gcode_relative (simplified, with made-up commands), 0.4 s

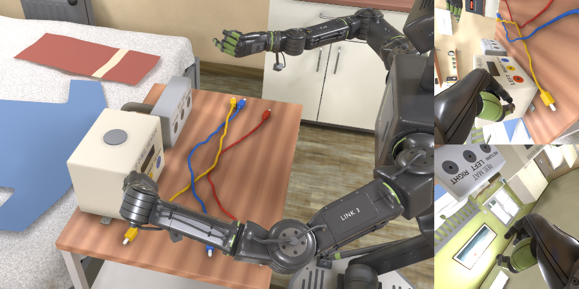R 584 -290 1104, 93 -34 15, 35 93 -10, 21, tips 15 22 124, 15 72 125, 6 43 74, -10 40 66, -21 39 60. L 661 305 964, 61 -11 -78, 17 99 -1, 0, tips 15 -36 125, 17 -51 125, 6 -43 74, -10 -40 66, -22 -39 60. Base. Camera 282 970 1809, 18 -73 -66, -97 -25 0

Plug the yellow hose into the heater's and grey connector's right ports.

T1 G91 G1 X3.1 Y-5.0 Z-45.4 A19.3 B15.1 C-8.0 S20.8
T2 G91 G1 X17.3 Y-0.6 Z-18.5
T2 M100 (thumb) -0.1 -2.5 -0.6
T2 M100 (index) 0.5 1.3 -0.7
